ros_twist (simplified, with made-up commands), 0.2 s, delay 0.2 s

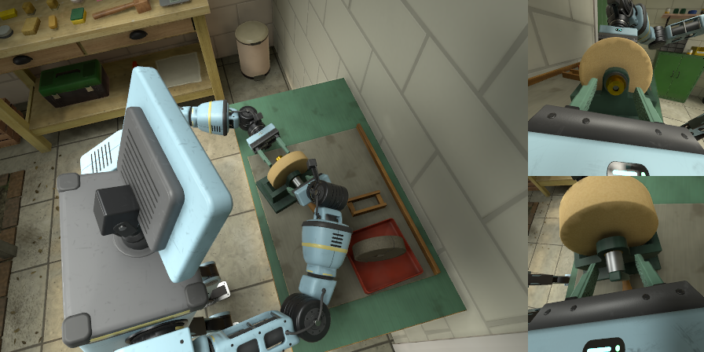R 509 139 977, -13 65 -75, 98 22 2, 65. L 481 263 977, 21 -98 0, -96 -21 -16, 65. Base. Camera 289 -301 1922, 11 47 -87, 94 -33 -6

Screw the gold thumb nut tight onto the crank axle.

right_twist: {linear: {x: 0.018, y: -0.065, z: 0.094}, angular: {x: 0.00, y: 0.00, z: 0.00}}
right_gripper: {position: 0.065}
left_twist: {linear: {x: -0.023, y: 0.094, z: 0.035}, angular: {x: 0.00, y: 0.00, z: 0.00}}
left_gripper: {position: 0.065}
cmd_vel: {linear: {x: 0.000, y: 0.000}, angular: {z: 0.00}}
